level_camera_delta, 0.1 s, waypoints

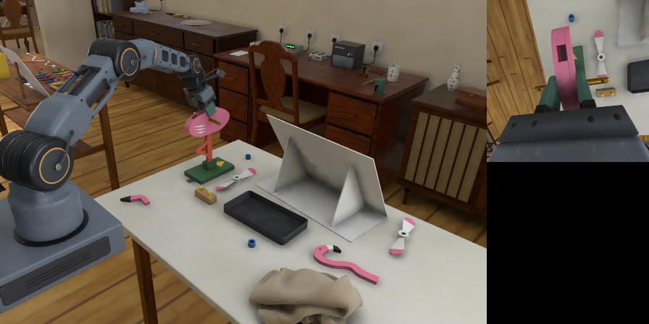R -121 523 1358, 29 91 31, 71 1 -70, 29. Base. Camera 1556, 0 47 88, 100 -1 0

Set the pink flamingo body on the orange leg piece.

R500501500499501499472 B500500500
